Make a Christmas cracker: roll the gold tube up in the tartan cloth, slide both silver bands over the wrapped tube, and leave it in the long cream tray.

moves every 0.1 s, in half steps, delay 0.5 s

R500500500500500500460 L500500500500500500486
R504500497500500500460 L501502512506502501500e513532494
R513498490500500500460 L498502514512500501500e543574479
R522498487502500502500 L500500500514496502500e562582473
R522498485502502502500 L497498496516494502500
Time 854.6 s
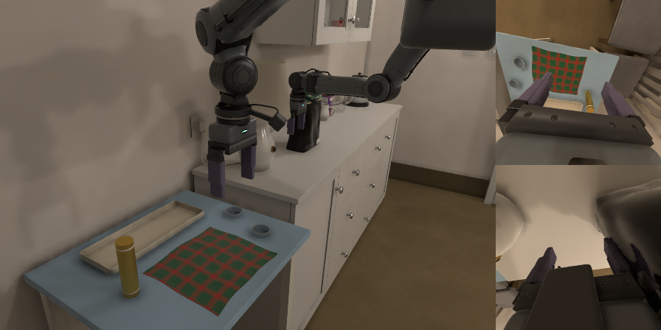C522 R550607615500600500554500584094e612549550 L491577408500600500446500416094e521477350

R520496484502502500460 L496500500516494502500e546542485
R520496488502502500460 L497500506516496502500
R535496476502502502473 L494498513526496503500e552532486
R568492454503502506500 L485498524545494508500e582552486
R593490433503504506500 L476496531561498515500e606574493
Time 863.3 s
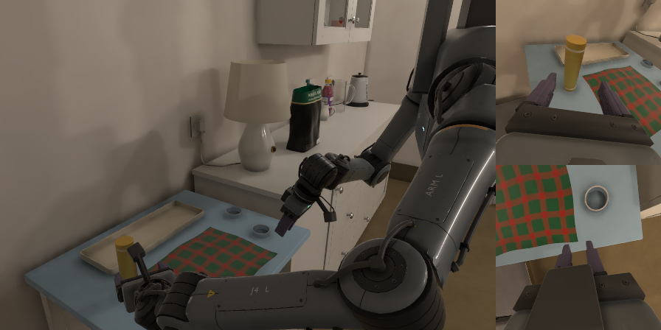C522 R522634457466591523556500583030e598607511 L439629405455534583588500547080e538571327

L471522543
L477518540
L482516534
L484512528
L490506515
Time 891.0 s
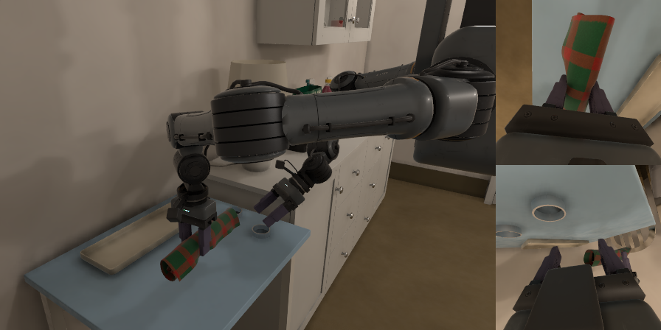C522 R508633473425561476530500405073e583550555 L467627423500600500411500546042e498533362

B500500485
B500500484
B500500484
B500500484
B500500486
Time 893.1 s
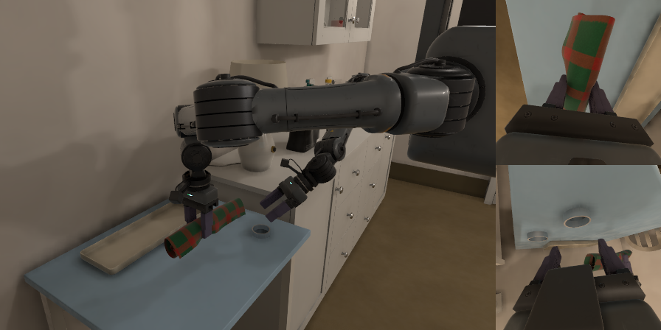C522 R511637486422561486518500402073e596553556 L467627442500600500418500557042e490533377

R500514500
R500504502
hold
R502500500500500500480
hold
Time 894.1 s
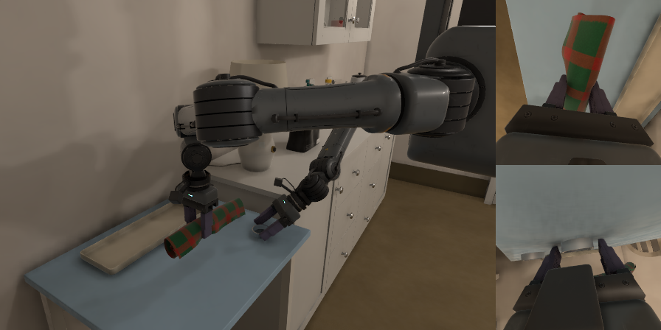C522 R507651484423561485519500402073e593562549 L467627442500600500418500557042e490533377

R500500500500500500494
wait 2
R503474506
R505448511498502500500
R498448514478514499500e519480526
R491462509456526499500
R487470506444532499500
R485476508438534498500
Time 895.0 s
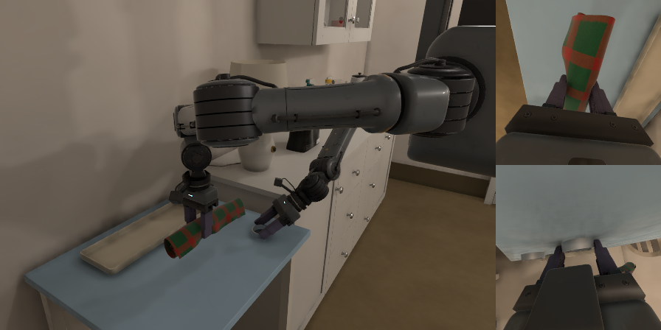C522 R507649484422561485519500402058e594561551 L467627442500600500418500557042e490533377

R483478510436536500500
R481478510436538500500
R481478508437538500500
R483478506437536500500e527536493
R483480504436536500500
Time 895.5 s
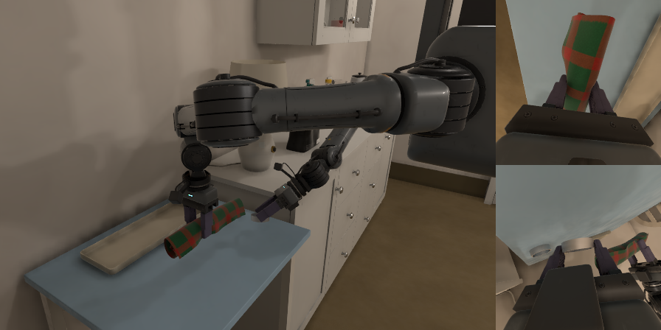C522 R505638487419555480496460408058e602563556 L467627442500600500418500557042e490533377

R484480500438536498500
R485482492440534499500
R487484488444532499500
R489486489452530500500
R491488491460524499500
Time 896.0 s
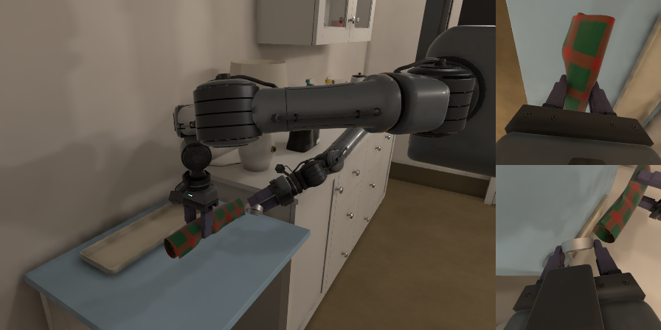C522 R501632489412544480472419448058e610572556 L467626442500600500418500557042e490533377

R493492493466520500500
R495494493474516501500
R498496496486508500500
R498498500
hold
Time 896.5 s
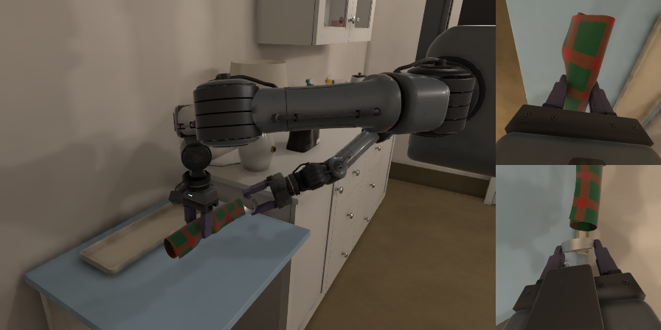C522 R497628487407535487464407506058e615583550 L467627442500600500418500557042e490533377

hold
hold
R492496497509492493500e482480512
R485490494520486486500
R479488489524484485500
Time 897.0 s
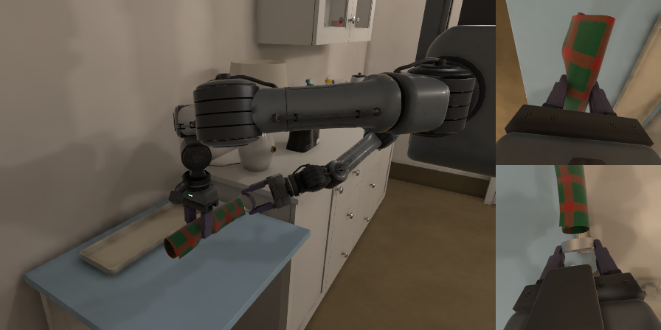C522 R496627486406533490465409524058e616588546 L467627442500600500418500557042e490533377

R482494482520484486500
R491508475
R495516473498502500500
R499516472487510508500
R499508476478516515500
R493500477480516516500
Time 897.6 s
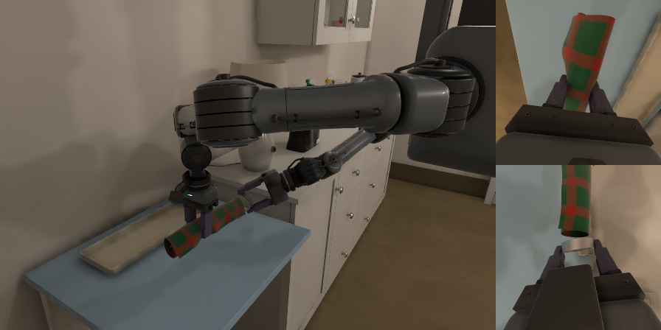C522 R493626485410542486457410510058e611582548 L467626442500600500418500557042e490533377

R483494478487512510500
R469486472493506505500
R462482467e465496470
R461486455e458496463
R460492447e459500453
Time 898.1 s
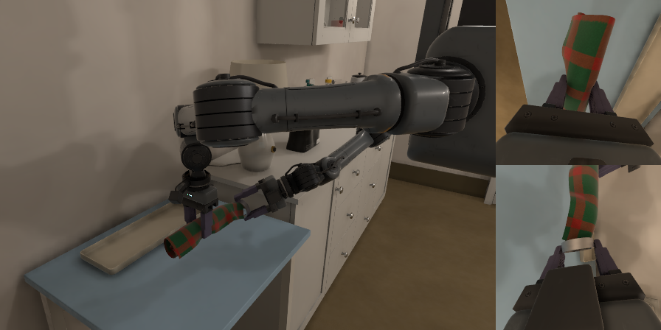C522 R491628477408537488461410518058e608588540 L467627442500600500418500557042e490533377

R461496441e460502445
R461498441e461500441
R461500441e463498439
R463500443e467496440
R471502456e476496451
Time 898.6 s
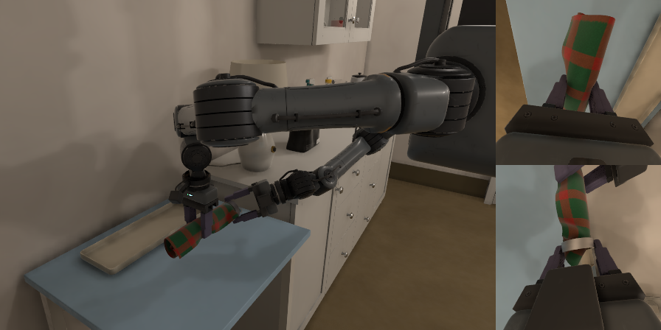C522 R483625469406533490465409524058e601589532 L467626442500600500418500557042e490533377

R483502472e486496468
R493502489
hold
hold
R500500500
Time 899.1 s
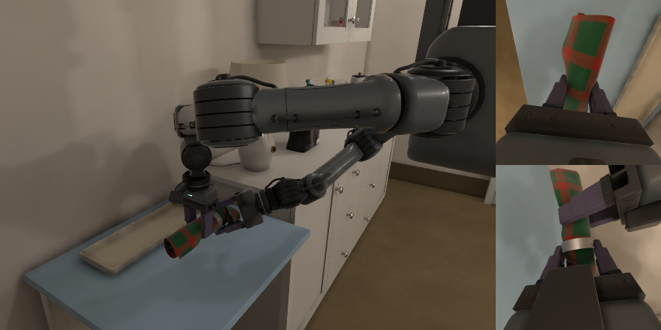C522 R472625453406533490465409524058e590589516 L467627442500600500418500557042e490533377

R500500500500500500518
hold
hold
hold
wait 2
R504498500
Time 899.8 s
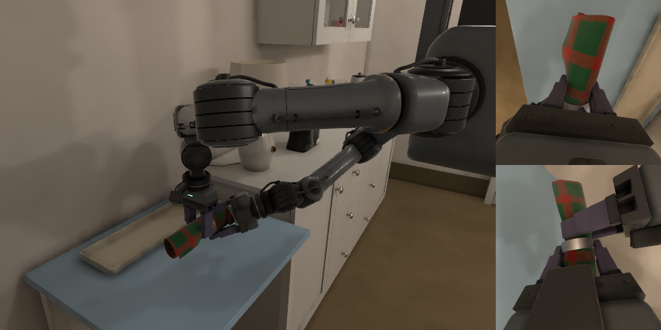C522 R470625449406533490465409524058e588588512 L467627442500600500418500557042e490533377

R528490503
R557482509
R578480524508496499500
R585482543519492496497
R583490566535488492500e536472599
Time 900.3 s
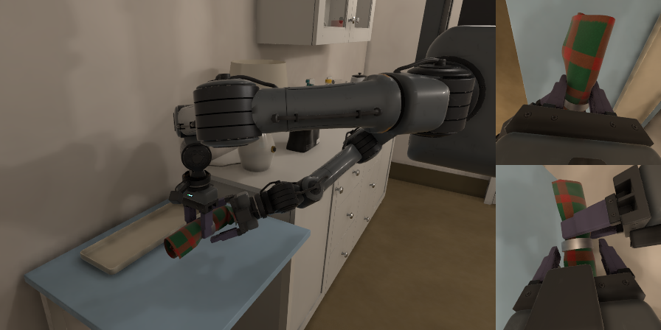C522 R470625449406533490465409524076e588588512 L467627442500600500418500557042e490533377

R576500584548482490500e534456605
R573504594552480488500e538448601
R571506593554480486500
R551510591556480487500
R526514588560478487500
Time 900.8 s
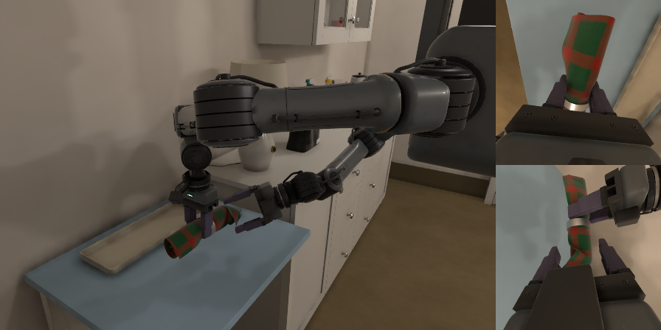C522 R491621458408538490461408508076e598587531 L467627442500600500418500557042e490533377

R494520584564476486500
R468524583568476484500
R452526579569474482500
R449526572566476484500
R454524567560478485500
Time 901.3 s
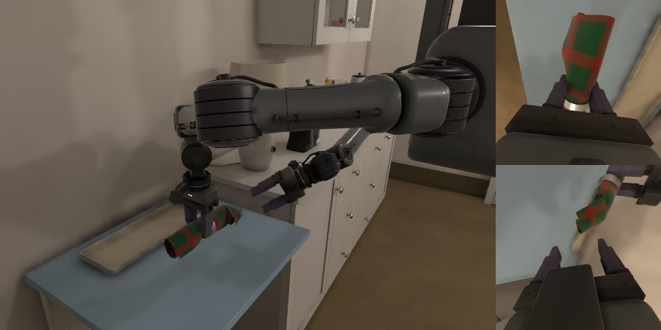C522 R506623480414551495454420461073e606575551 L467627442500600500418500557042e490533377

R459520559554480486500
R466516548544484489500e460468481
R473512537533488492500
R485506522519494496500
hold
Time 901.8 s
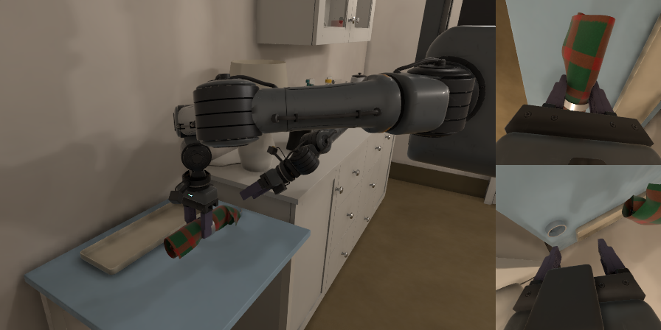C522 R496629502422561512462468413073e600563554 L467627442500600500418500557042e490533377

hold
R500500498500500500500
R498504500
R492522503
R487540505
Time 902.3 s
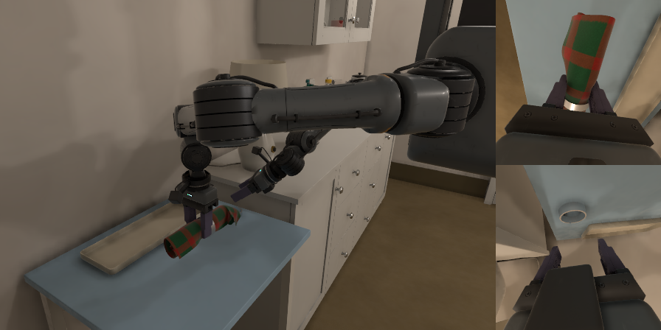C522 R489632512424561523471500404073e591556550 L467626442500600500418500557042e490533377

R483548506500502500500
R483548506
R487546505
R494540503
R498532504
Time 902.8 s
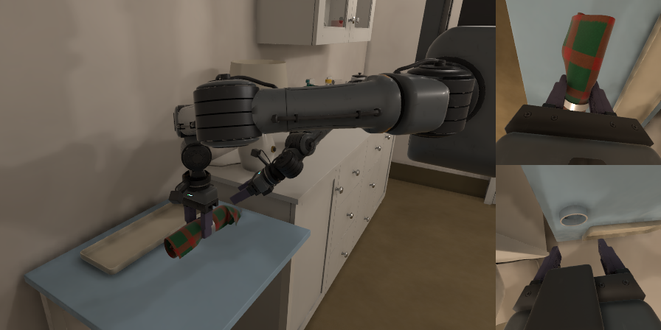C522 R488636513425562523471500404073e590556549 L467627442500600500418500557042e490533377

R500524500
R500514500
hold
hold
R500500500500500500480
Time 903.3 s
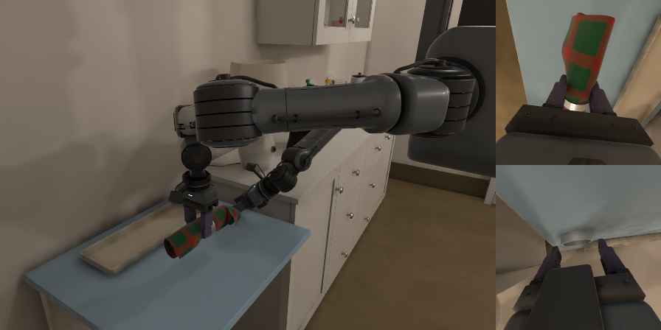C522 R485648514425562524470500405073e587562543 L467627442500600500418500557042e490533377

hold
hold
hold
hold
hold
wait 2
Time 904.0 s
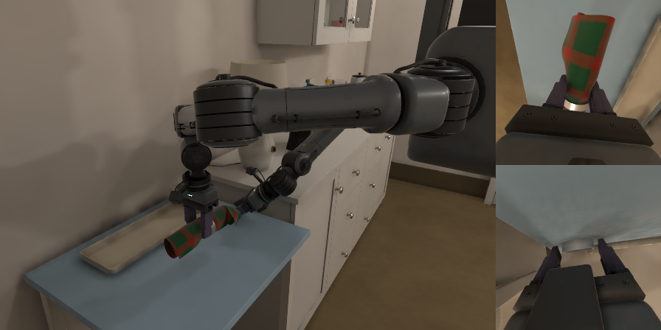C522 R485651514425561524470500405073e587564542 L467627442500600500418500557042e490533377

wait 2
R500472498
R503446494496502502500
R508450485473510505500
R518470466448518510500
R526482455436524514500
R526486451431526518500
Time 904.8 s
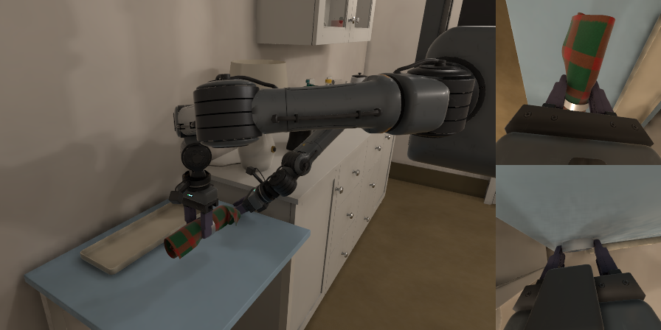C522 R485650514425562524470500405058e587564542 L467627442500600500418500557042e490533377

R524486451431526518500
R524486453431526518500e547540508
R524484453429524518500
R524484453431524518500
R521484456434524516500
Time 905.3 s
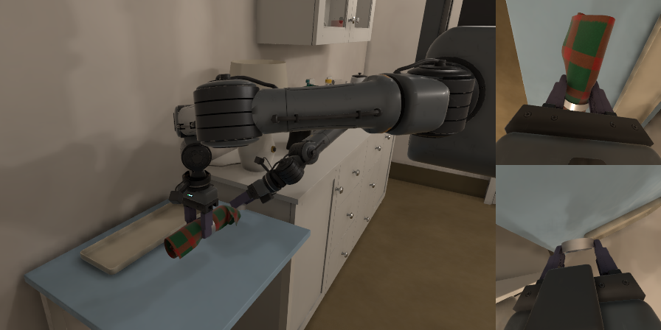C522 R489640506422562511458461418058e595565549 L467627442500600500418500557042e490533377

R515482460438522515500
R502480466446520514500
R493480473454518513500
R488482480463514510500e504524480
R490486487471510507500e500516484
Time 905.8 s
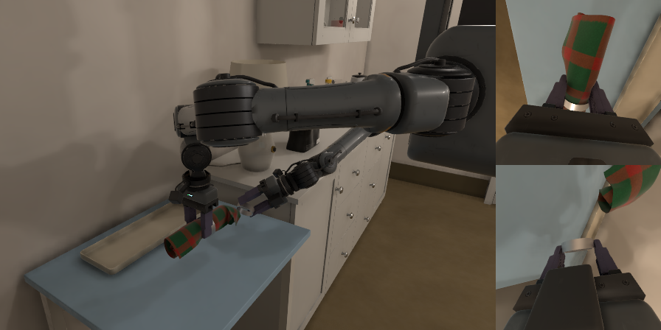C522 R496635491412547492455413478058e611581550 L467627442500600500418500557042e490533377

R493492493485506504500
hold
hold
R502500500
R500498498496500502500 L500496500
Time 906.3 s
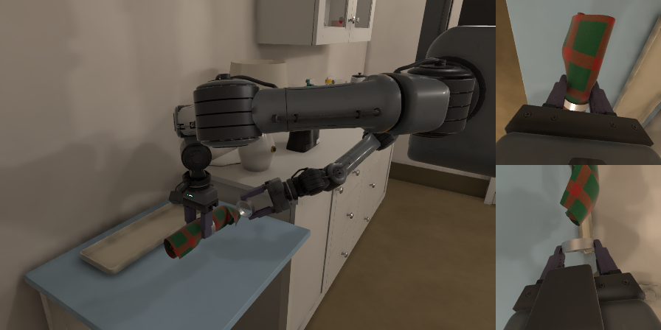C522 R495631485407535489464409520058e615588545 L467627442500600500418500557042e490533377

R498494496483506510500 L500484500e498486500
R497490492469514520500 L500470500e498470498
R496486483460518527500 L500460500e500464498
R494486481458520529500 L500458498e502462502
R492488479465518526500 L500464500e502466502
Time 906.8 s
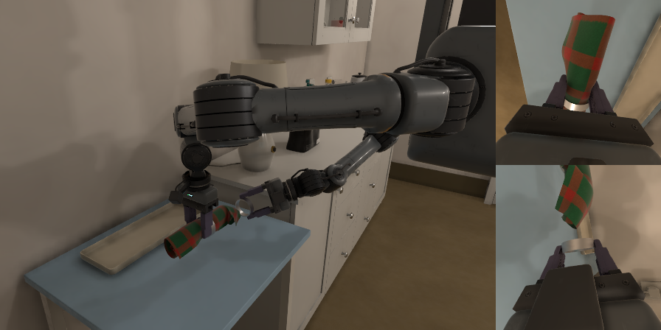C522 R495630484406533490465409524058e615590543 L467626442500600500418500557042e490533377

R491490477471514521500 L498474500e502474502
R492494485484508512500 L500488500e500492498
R497498496496502503500 Le500500498
hold
hold
